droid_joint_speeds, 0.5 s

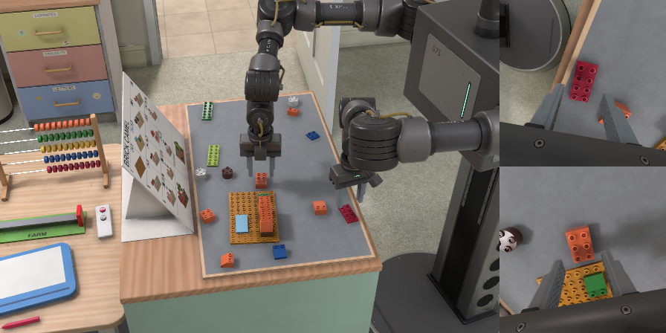R joints 95 23 -114 93 -68 4 91, 543 -198 865, 0 0 -100, -93 37 0, 48. L joints 94 -5 -110 113 -69 -4 116, 363 -6 864, 0 0 -100, 100 -2 0, 48. Torso joints 732. Base. Camera 1001 1051 2035, -24 -72 -65, -94 34 -2

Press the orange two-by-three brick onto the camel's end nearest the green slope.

[0.00, 0.01, 0.00, 0.01, 0.00, -0.01, 0.00, 0.57, 0.00, 0.00, 0.00, 0.00, 0.00, 0.00, 0.00, 0.57, 0.000, 0.000, 0.000, 0.000]
